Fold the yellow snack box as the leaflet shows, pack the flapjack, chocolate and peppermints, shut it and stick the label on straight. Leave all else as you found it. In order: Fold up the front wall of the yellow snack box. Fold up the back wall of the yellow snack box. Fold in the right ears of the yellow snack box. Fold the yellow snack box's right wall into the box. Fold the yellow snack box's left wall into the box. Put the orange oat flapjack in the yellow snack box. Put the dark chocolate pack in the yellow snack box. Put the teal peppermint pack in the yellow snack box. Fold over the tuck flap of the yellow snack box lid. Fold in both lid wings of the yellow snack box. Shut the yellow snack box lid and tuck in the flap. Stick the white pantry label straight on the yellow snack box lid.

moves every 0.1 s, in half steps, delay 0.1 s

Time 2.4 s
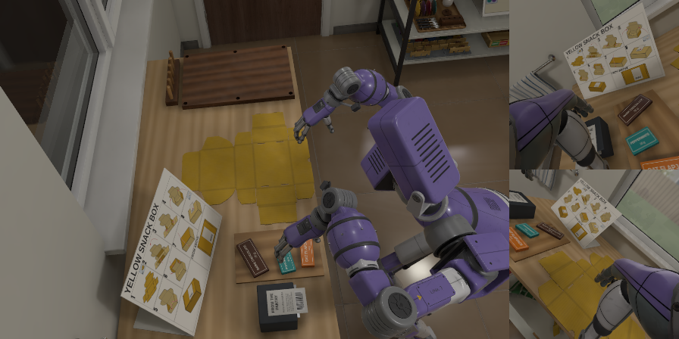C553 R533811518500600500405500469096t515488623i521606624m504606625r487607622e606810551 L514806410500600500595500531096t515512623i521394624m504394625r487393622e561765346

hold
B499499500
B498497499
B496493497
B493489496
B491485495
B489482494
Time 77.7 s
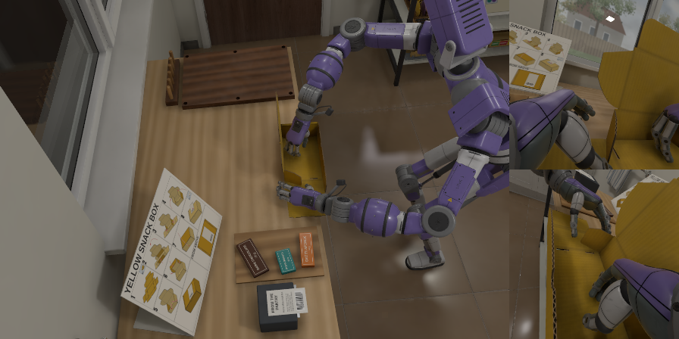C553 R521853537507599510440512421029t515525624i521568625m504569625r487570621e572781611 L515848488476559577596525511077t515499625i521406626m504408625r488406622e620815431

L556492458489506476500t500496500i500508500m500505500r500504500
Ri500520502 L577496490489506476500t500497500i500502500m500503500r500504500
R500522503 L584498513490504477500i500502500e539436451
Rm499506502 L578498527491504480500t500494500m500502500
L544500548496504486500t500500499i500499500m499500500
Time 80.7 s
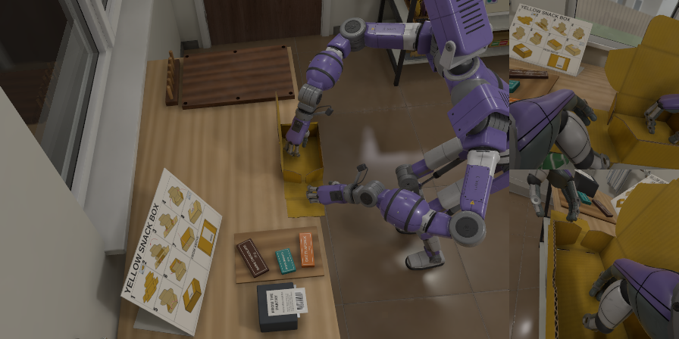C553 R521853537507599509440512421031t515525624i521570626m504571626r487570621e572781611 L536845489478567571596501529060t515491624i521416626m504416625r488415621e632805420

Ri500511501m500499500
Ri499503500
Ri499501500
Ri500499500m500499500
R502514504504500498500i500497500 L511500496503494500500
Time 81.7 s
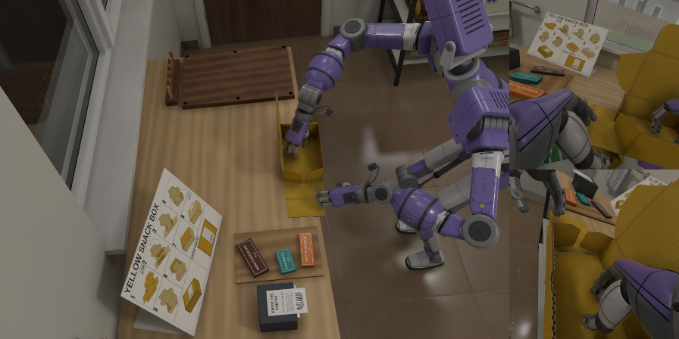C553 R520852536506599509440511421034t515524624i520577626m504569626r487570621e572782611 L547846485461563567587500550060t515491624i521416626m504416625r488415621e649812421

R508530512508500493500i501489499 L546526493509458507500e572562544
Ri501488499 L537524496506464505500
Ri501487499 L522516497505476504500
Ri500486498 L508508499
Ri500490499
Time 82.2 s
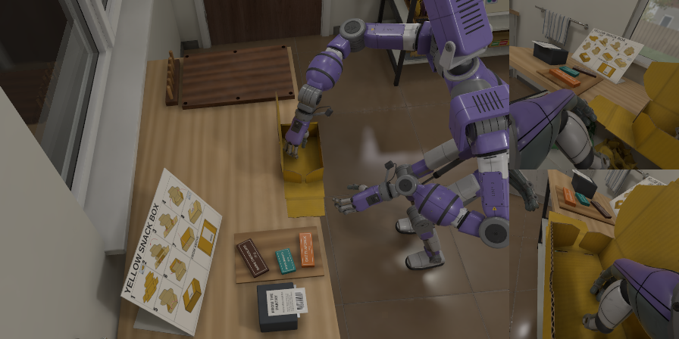C553 R521853536507599508440511421030t515524624i521569625m504569625r487570621e572782611 L556850483440557556568500573060t515491624i521416626m504416625r488415621e662823430

hold
hold
Ri500499500r501500501
Ri500501500
Ri500502500m500501501 L500500503
Ri499503501
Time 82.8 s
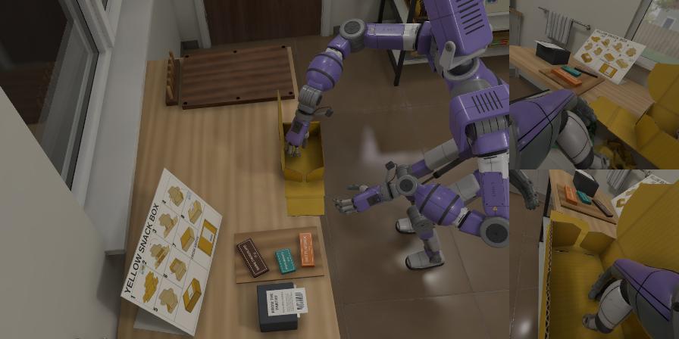C553 R521853536507599510440512421027t515525624i521563624m504569624r488570622e572782610 L556850483440557556568500573060t515491624i521416626m504416625r488415621e662823430

Ri499504501m500501502r499500500
R507524511i499505501
Ri500506501
Ri500507502m501501503 L497504500
Ri500508502 L493522499501504498500
Ri500509502 L490540500500506500500
Ri500509502 L489554501500504500500
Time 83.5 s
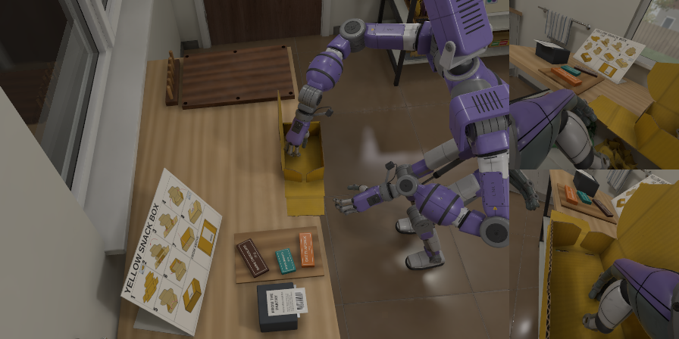C553 R521853537507599510440512421028t515525624i521565625m504570625r487570622e572782610 L556853483441557557569500572060t515491624i521416626m504416625r488415621e662824431

Ri500510502 L485554506
L470536512
Ri500511502 L459510519498500499500e459520516
L459486519496502499500
Ri500512501m500500502 L469466514490504500500
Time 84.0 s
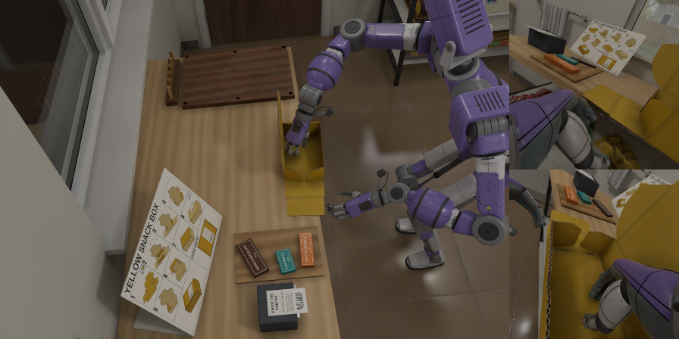C553 R521853537507599510440512421028t515525624i521566625m504570625r487570622e572782610 L549862486442557557570500571060t515491624i521416626m504416625r488415621e656830436

Ri500513501 L483444509483508499500
L490432510476510499500
Ri500512502 L492430519467512499500e451476479
Ri501511502 L490436528462514503500i502497499e443486491
L487444536461516507500e446496503
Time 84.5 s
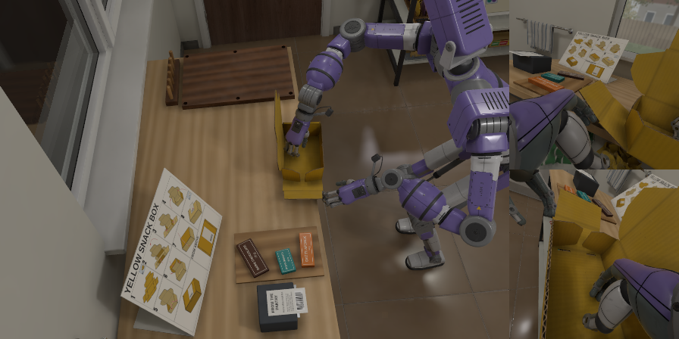C553 R520853537507599510440512421029t515525624i520569625m504569625r487570622e572782611 L546847489446569548575515564059t515491624i519418626m504416625r488415621e644825432

Ri501511502m500501502 L486458537463516509500
L479472532468520511500i502494500
L476482530473522512500i502492501
Ri502508502 L478488528476514511500i502491501
Rm499501501 L485490532477504510500i501496500
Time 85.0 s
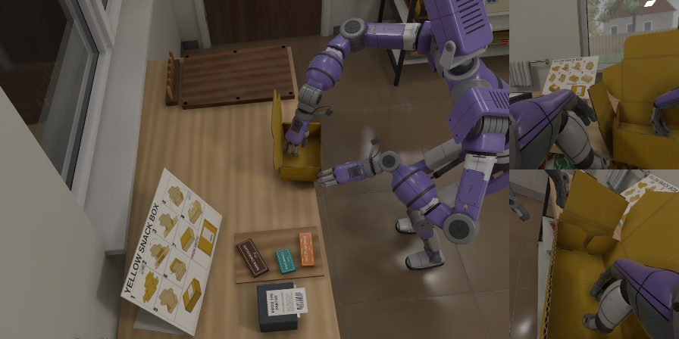C553 R520853537507599510439512421031t515525624i520571625m504569626r487570622e572782611 L541839498445577534581539543061t515491624i522414625m504416625r488415621e634826435

L491492531481492511500
Ri503508502 L496494527484486510500i501500500
L495494519484490513500i500501500
Ri503507501 L494492511483498518500i500502500e496508512
Ri503507501m500501500 L494494508484506520500i500502500
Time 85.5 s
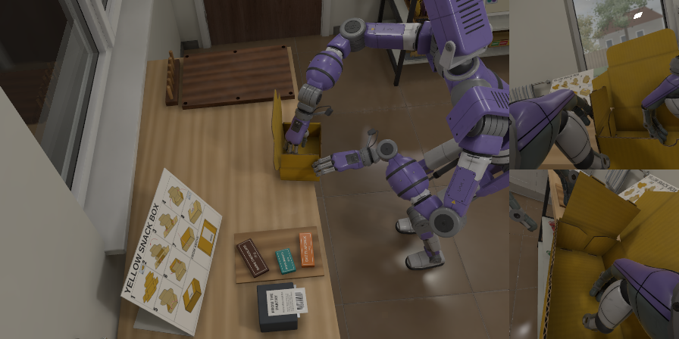C553 R520853537507599509439511421031t515525624i521571626m503569626r487570622e572782611 L539836504435574517574554540062t515491624i522412625m504416625r488415621e631833444

Ri503506501 L492494507483510518500i500502500
L495498506488516508500i500502500
L495500506492522504500i500502500
Ri502505501 L496500505492524501500i500502501
Rm501501499 L495500506490526500500
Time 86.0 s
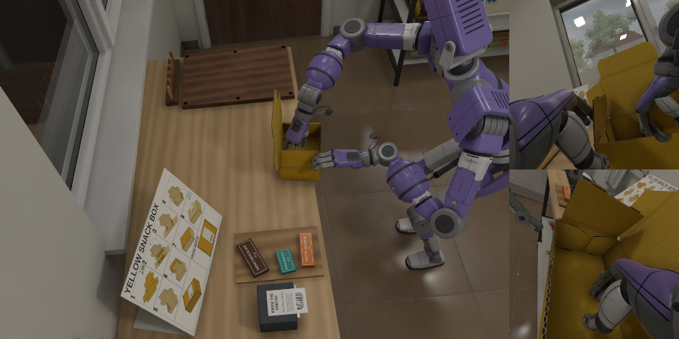C553 R520853537507599509439511422030t515525624i521571626m504569626r487570622e572782611 L538835505430569518571566523060t515491624i521415625m504416625r488415621e631829439

L495500509491526495500
L493502509492524491500
Ri502505502 L493502509492524488500e474458472
Ri502504502m499500500 L494504511490524487500
L493504509488524486500i502500499
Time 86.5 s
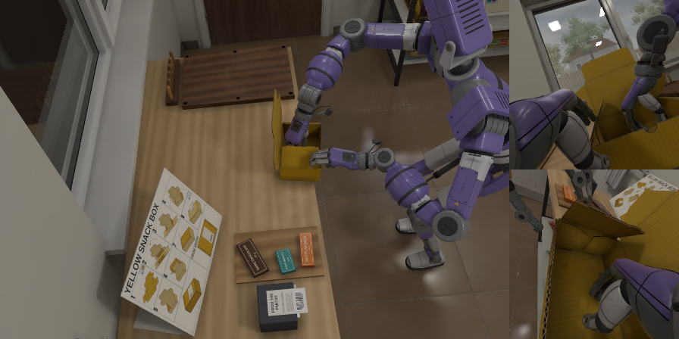C553 R520853537507599509439511422031t515525624i521570626m505570625r487570622e572782611 L537835508439575527578563501060t515491624i520416626m504416625r488415621e627819431

Rm500499500 L491504511490522484500
L491504511487516482500
L491504511482510481500i501501500
Ri501504501 L491506511479508481500
L493508509481506479500
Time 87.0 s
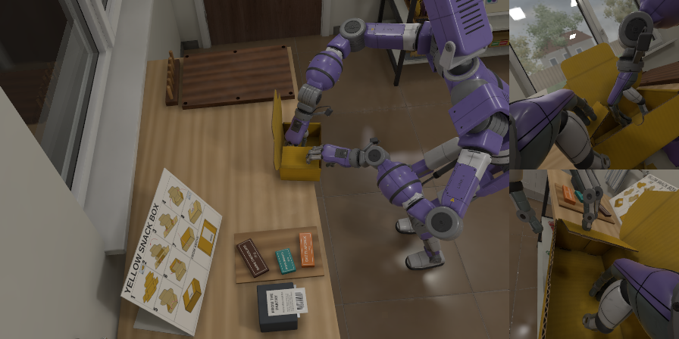C553 R520853537507599509439511422030t515525624i521570626m504569625r487570622e572782611 L536836511456586524585549482060t515491624i522415625m504416625r488415621e617811430

L494506508479504478500
L494506508478504480500
Ri502503500 L493508505479506481500
L494508501482508481500i499500500
L495506496486514486500
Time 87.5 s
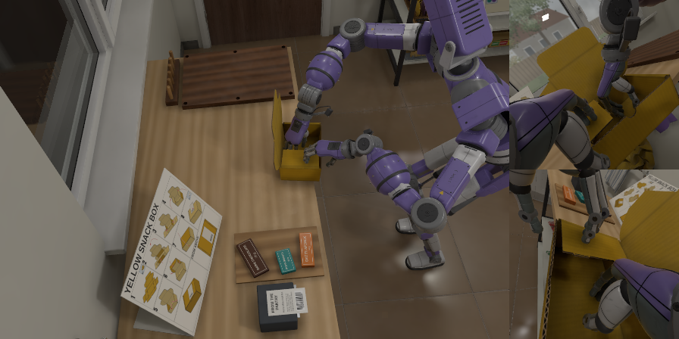C553 R520853537507599509439511422030t515525624i521570625m504569625r487570622e572782611 L536838512472596508591529470060t515491624i522416625m504416625r488415621e607805434

L498506493489520491500e492470491
L500506490492524494500m501499500
L500504490494528495500
Ri502501502 L502506488497532498500
L499506489500534500500
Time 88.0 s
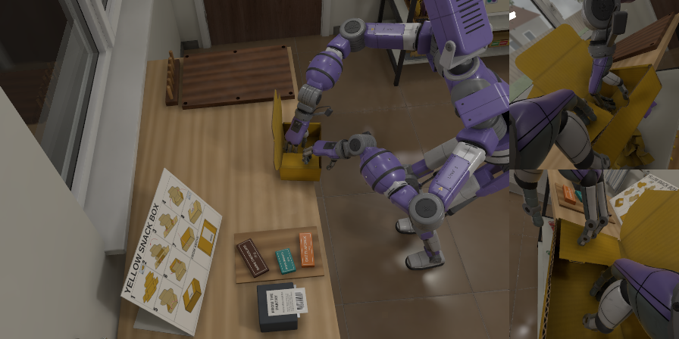C553 R520853537507599509439511422030t515525624i521570625m504569625r487570622e572782611 L536838510480598504584520449061t515491624i521416625m504414625r488415621e607798430

L496506489501534498500m500501501
L493504489502534497500m500502501
L487504490502536494500
L482504491502538491500
Ri502501501 L481502492503536490500
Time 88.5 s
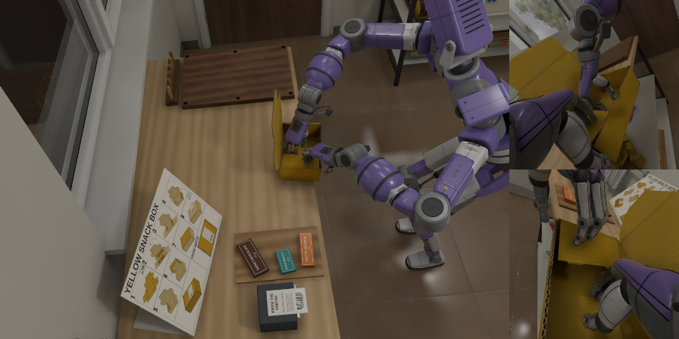C553 R520853537507599509439511422030t515525624i521570626m504569625r487570622e572782611 L535839507484598512563519424060t515491624i521416625m504416625r488415621e606792428

L484500495502528491500
L491500498501516496500
L496502499
Lm499500500
Ri501502501
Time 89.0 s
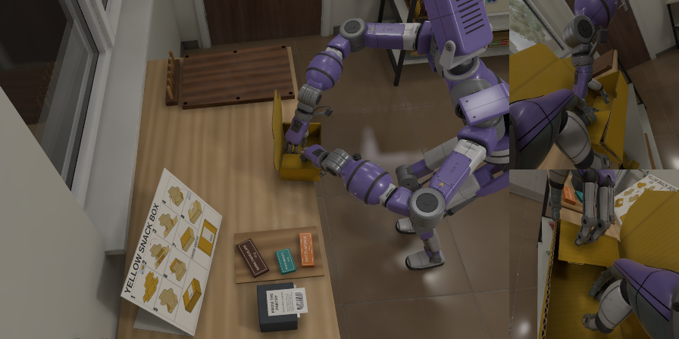C553 R520853537507599509439511421029t515525624i522569626m504569625r487570622e572782611 L533839506491598515550518415060t515491624i521416625m504416625r488415621e604792430

L497504500498504499500t500496500i500504500m500504500r500504500
L489504501498516499500t500494500i500506500m500505500r500505500
L482502503498528499500m500505500r500505500
L479502504500534500500t500495500i500505500m500505500r500505500
L478502505500536500500t500496500i500505500m500505500r500505500
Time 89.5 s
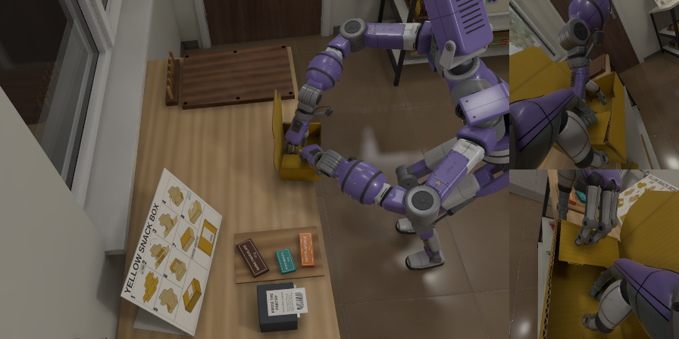C553 R520853537507599509439511421029t515525624i521569626m504569625r487570622e572782611 L530839507494598516534517407048t515485624i521422625m504422625r488421621e599794435

L479504507498534499500t500496500m500505500r500505500
Ri500503500 L481506508498534499500t500496500i500504500m500504500r500504500e460496544
L481512505496534499500t500496500i500504500m500504500r500504500
L482516503493532499500t500501500i500504500m500504500r500504500
L487520500491518498500i500504500r499504500
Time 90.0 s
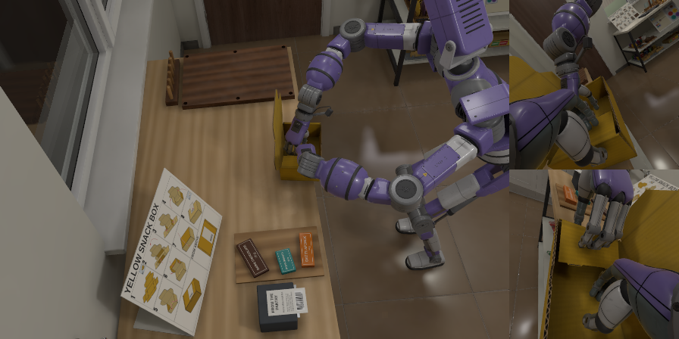C553 R520853537507599509439512421030t515525624i521569625m504569625r487570622e572782610 L526840508499599515503515401037t515481624i521429625m504429624r488428621e589794447

L491522495490504500500i500504500m500498501r499504500
L492524494490500500500i500504500r500504500
Ri501502502 L492524494490500500500t500499500i500499500m500499501r500504500
Rm499501501 L492524494490498500500t500492499i500502499m500503499r501500500
L492524491490498500500t500491499i500503499r500500501
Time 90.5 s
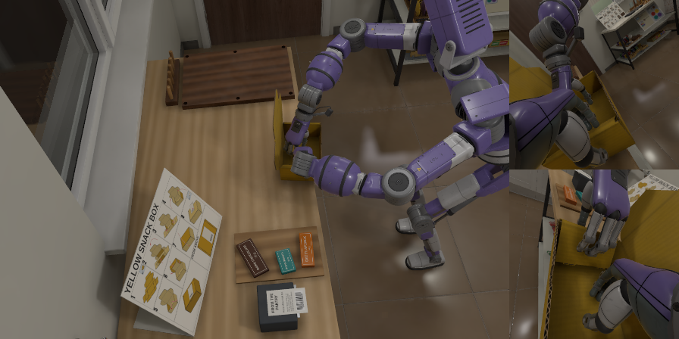C553 R520853537507599509439511421030t515525624i521569625m504569625r487570622e572782610 L524845507500600508500508400035t515481624i521432625m504428625r488432621e587794450

L493524492490498500500r500500501
Ri502503501 L496524492492498501500t500496500i500503500m500502500r500501500
Rm501500500 L498522493493500499500i500503500r500502499
L498518493493500499500t500497500i500504500m500503500
L498514493t500495499i500506499m500503500r500501500
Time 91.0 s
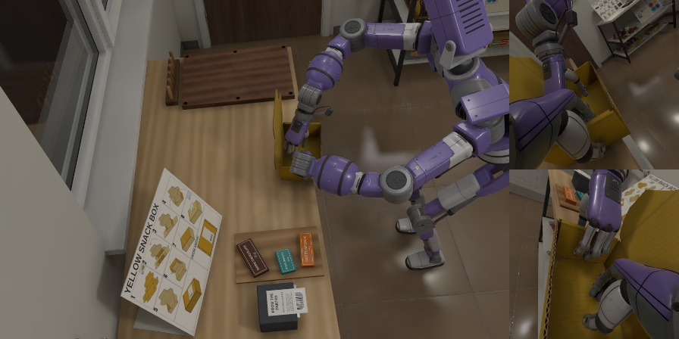C553 R520853537507599509439511421030t515525624i521570625m504569625r487570622e572782611 L524849506500600501500501400025t515473623i521433625m505431625r488432621e586794452

Lt500495499i499507499m500504500r500501500
Lt500494499i499507499
Li499508498r500502500
Ri501502502 Lt501493498i500509498m500504499
Lt501492498
Ri501502501 Lt501491498i500510498m500505499r500503499
Lt501490497i499510497
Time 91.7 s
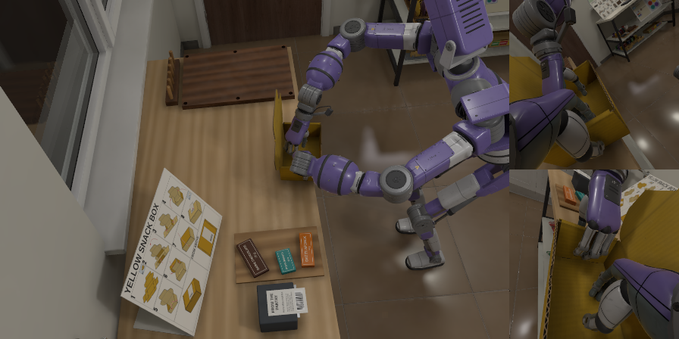C553 R520853537507599509439511421030t515525624i521569626m504569625r487570622e572782611 L524849506500600501500501400022t515470623i521434625m504433625r487432622e586794452

Lt501489497i499511497
Lt501488496m500505498
Lt501487496i500511497
Ri500502501 Lt502486495
Lt502485495i499512496m500506498
Lt502484495i499513496
hold
Ri501502501 Lt502482494i500514496m500507498r500503499
hold
L499506492t502480493i499515495
L499502492
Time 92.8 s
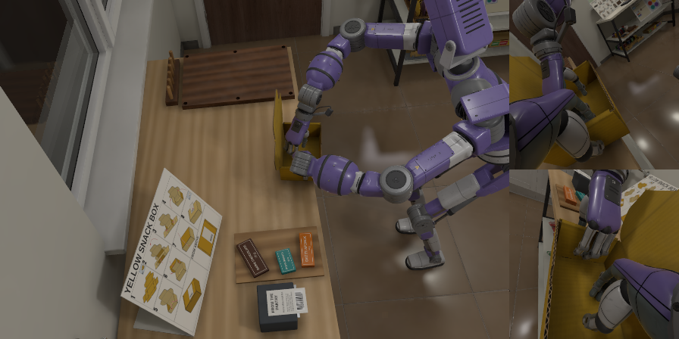C553 R520853537507599509439511421030t515525624i521569625m504569625r487570622e572782611 L524850506500600501500501400020t515469623i521435625m504433624r487433621e586794452

L498500493t503479492i499517495m500508498
L498498493t503478491i500517494m500509497r501504499
hold
Ri501502501 Lt503476490i499519493
Lt503473488i499522492m501512496
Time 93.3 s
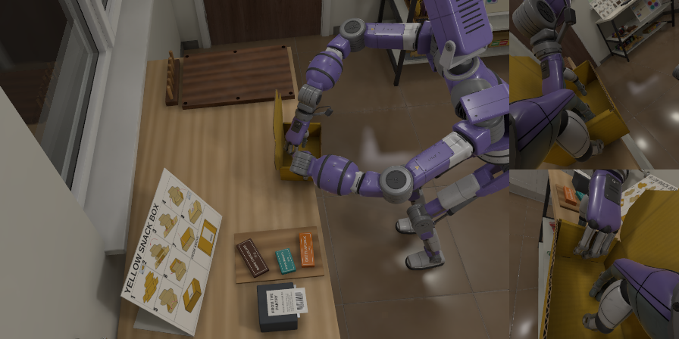C553 R520853537507599509439511421030t515525624i521569625m504569625r487570622e572782611 L524849506500600500500500400017t515468623i521436625m504435624r488434621e587794452

Lt503472488i499521493m501512497r500504499
Ri501503501
Rm499501500 Lt503475489i499515494m500507498r500501500
Ri501505501 Lt503475489i498517494m500508498r500501500
L497500500i498518493m500508497
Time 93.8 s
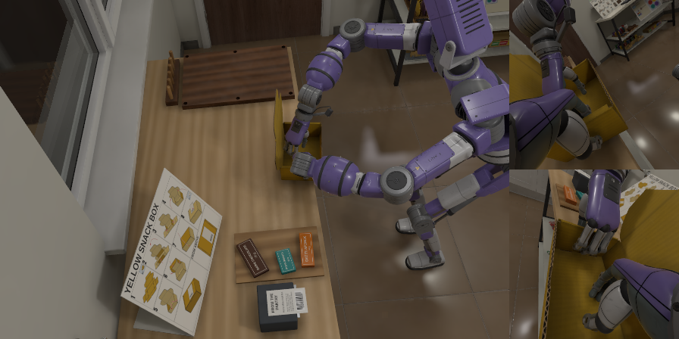C553 R520853537507599509439512421029t515525624i521567625m504569625r487570622e572782610 L524850505500600500501500400004t516462622i522444624m504442623r488438620e587794451

Ri501506501 L497504498t503473487i499519492m500510496
L497510498t503472487i500520492m500510496r500501500
Ri501505502 L498512499
Ri501505502 L500514497
Ri501506502
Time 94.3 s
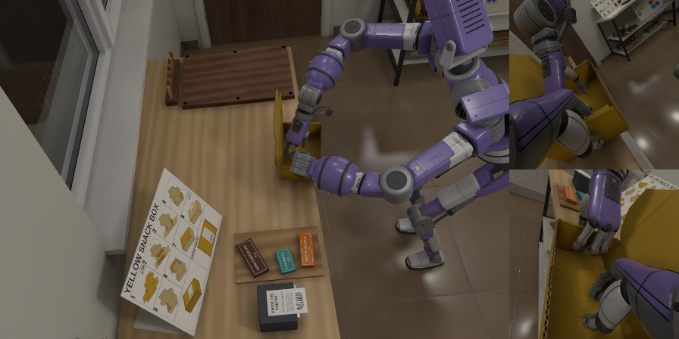C553 R521853537507599509439512421030t515524624i521568625m504570625r487570622e572782610 L524850505500600500501500400004t517463623i525445625m504443624r488439620e587794452

hold
hold
R508518506m501500501
R508510506
R506510505
Rm500500499
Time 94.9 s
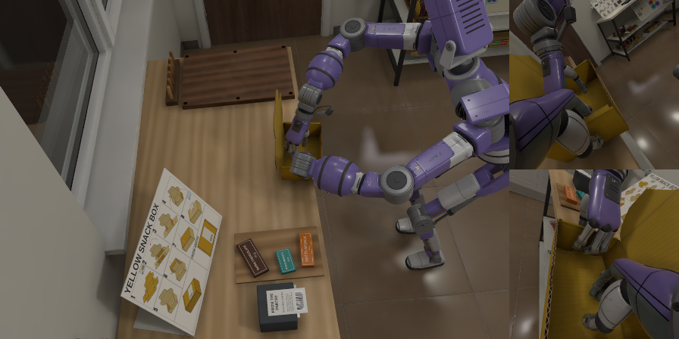C553 R521852538508599510440513421031t515524624i521572626m504570626r487570622e572781611 L524850505500600501501501400004t517463623i525445625m504443624r488439620e587794452

R504512501
Ri501502501 Li495519491m501510495r500501500
Ri501501501 B501500500
B508500500
Ri501500500 B522500500
B538500500
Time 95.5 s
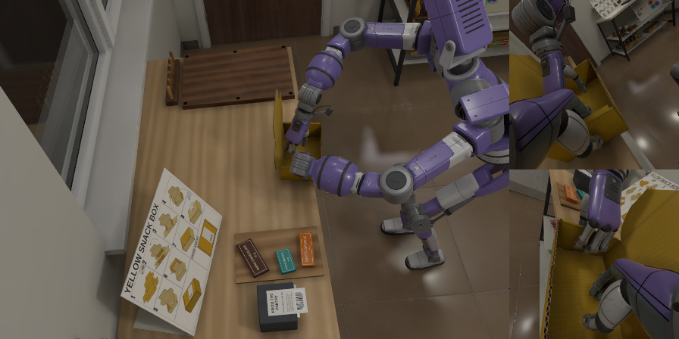C553 R519852537508599511440514421030t515524624i522570626m504570625r487570622e568781610 L521849505499600500500500400004t515463623i522445625m505443624r488439620e583795451

R492512501 B550500500
B557500499
Ri499504500 B557500499
B553500500
B546500500
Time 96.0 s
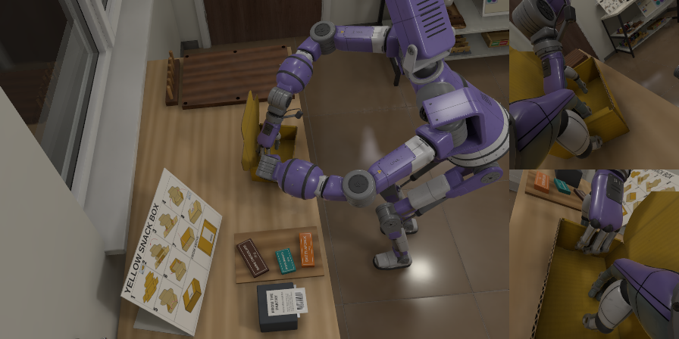C553 R489853535509599511440514421029t515524624i522568625m504570625r487570622e539781608 L491850503500600500500500400004t515463623i522445625m505442624r488439620e554794449

Ri499505501 B532500500
B516500500
Ri499507502
Rm499501501 Lt504472487m500512494r500502500
Ri499506501
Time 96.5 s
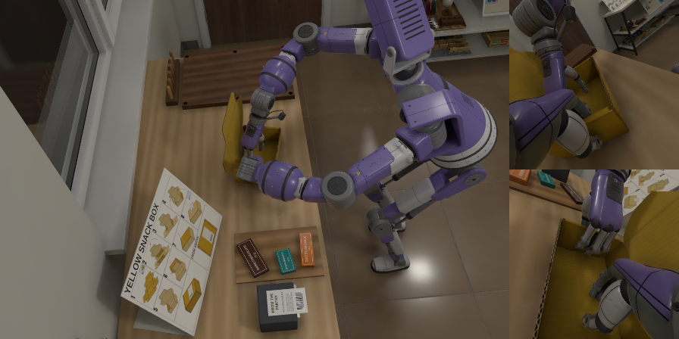C553 R480853534508599511440514421030t515524624i521569625m504570625r487570622e531781607 L482850502499600500500500400004t514463623i522445625m504442624r488439620e545794449

hold
Ri500505501m500499500 Lt506472487i498518491r500503499
hold
Rm501499500
Ri501505501
hold
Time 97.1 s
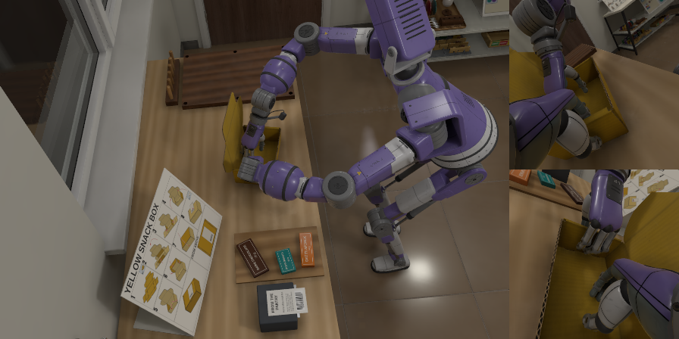C553 R480853534508599511440514421030t515524624i521569625m504569625r487570622e531781607 L482850502499600500500500400004t514463623i519445625m504443624r487439620e545794449

R498502499500500500500 L498502499500500500500
hold
Rm500501500
Li501517493m501512494
Ri501503500
Lt503484494i499510496m500507497r500502500
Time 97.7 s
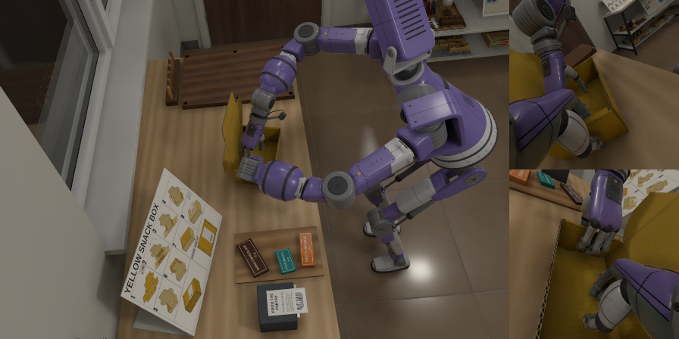C553 R480852534508599511440513421031t515524624i521571626m504570625r487570622e531781607 L482849502499600501500501400004t515463623i523446625m504443624r487440620e545794449

Ri500502500 Lt499498500i496502499m499501500r499500500
Lt498500500i496499500m499499500r500499500
Ri500501501 Lt499501500i499498500m500498500r500498500
Ri500500501 Lt500501499i498498499m500498499r500497500
Lt500502499i499497499m500497499r500497500
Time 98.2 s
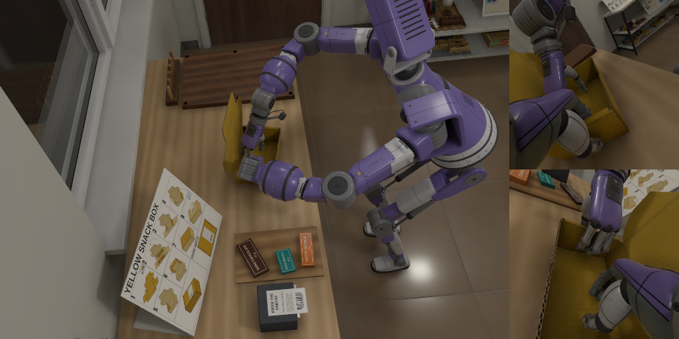C553 R480852534508599511440513421031t515525624i521571626m504570625r487570622e531781607 L482850502499600500500500400009t514466623i520443625m504441624r487438621e545794449

Lt500508500i499489500m500491500r500492500
Lt501508501i501488500m500491501r500493501
Ri500500499 Li501492500m500495501r500496501
Li501498501m500499501r500500501
Lt500501501i501500501
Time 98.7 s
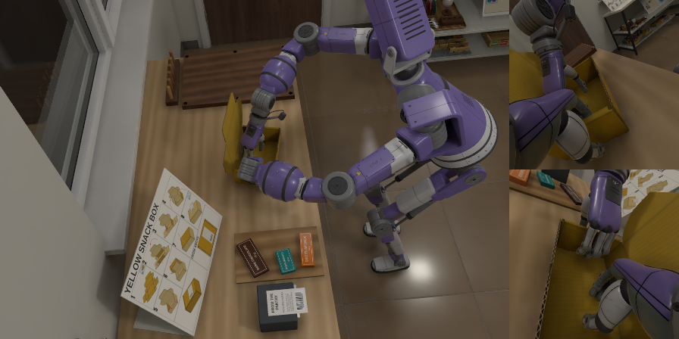C553 R480852534508599511440513421031t515525624i521571626m504570625r487570622e531781607 L482850502499600500500500400027t515474624i520431625m504432625r487430622e545794449

Ri500499500
hold
Ri499498500
hold
hold
Ri500498500
L500500500
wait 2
L501472498
L501442498
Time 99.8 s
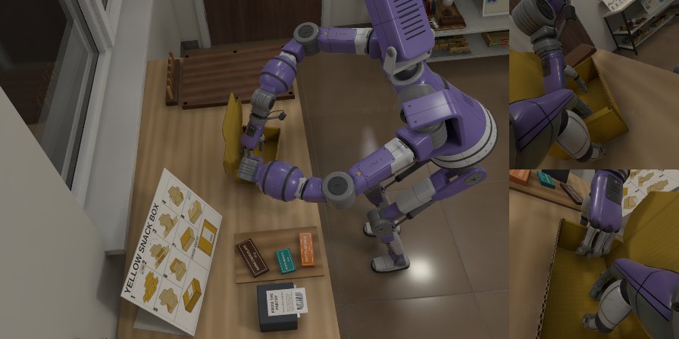C553 R480853534508599511440513421030t515525624i521569625m504570625r487570622e531781607 L482849502500600500500500400028t515474625i521431626m504432625r487431622e545794448

Ri501500500 L498422499
L495420496503500500500
L487448487510498503500
L482486478516494505500
L482510478515496504500
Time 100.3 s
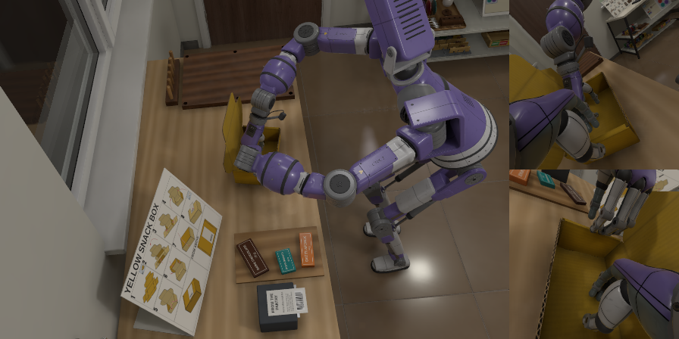C553 R480853534508599511440514421030t515525624i521569625m504570625r487570622e531781607 L480833500497600505501505400028t515474625i521431626m504432625r487431622e546789445

L488518486509498502500
L495522496
Ri500501501 L498518499
Ri499501501 L500518500e501500498
L498524499m500499501
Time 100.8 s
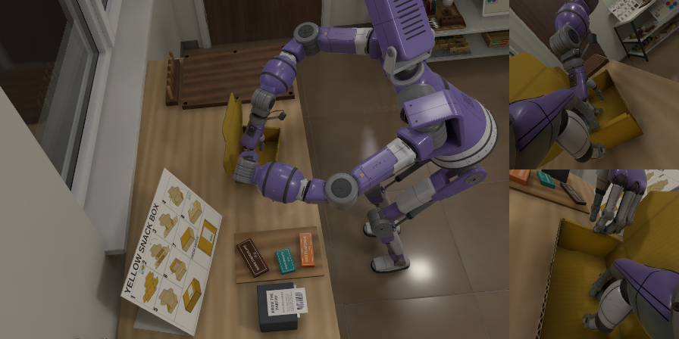C553 R480853534508599511440514421030t515525624i521569626m504570625r487570622e531781607 L478836498496599512503512401027t515474625i521431626m504433624r487431622e546791445

L500528497m500498502
Ri500501500 L501530496m500497503
L499532494m500496504
L501534493
R497502500 Lm500495505
